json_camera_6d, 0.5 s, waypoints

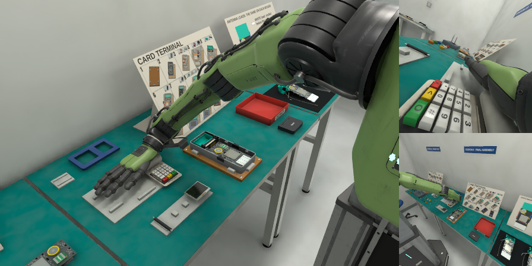R -188 171 882, -18 97 17, -63 2 -77, 28, tips 55 104 74, 27 141 101, 5 153 102, -18 144 97. Base. Camera 1443, 0 -82 -57
{"arm": {"position": [-0.188, 0.171, 0.882], "rotation": [0.753, 0.248, -0.609, -0.632, 0.018, -0.774], "gripper": 0.028, "thumb": [0.055, 0.104, 0.074], "index": [0.027, 0.141, 0.101], "middle": [0.005, 0.153, 0.102], "ring": [-0.018, 0.144, 0.097]}, "base": [0.000, 0.000, 0.000]}

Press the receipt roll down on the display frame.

{"arm": {"position": [-0.188, 0.174, 0.885], "rotation": [0.744, 0.261, -0.615, -0.642, 0.026, -0.766], "gripper": 0.028, "thumb": [0.055, 0.104, 0.074], "index": [0.027, 0.144, 0.097], "middle": [0.005, 0.153, 0.102], "ring": [-0.018, 0.144, 0.097]}, "base": [0.000, 0.000, 0.000]}
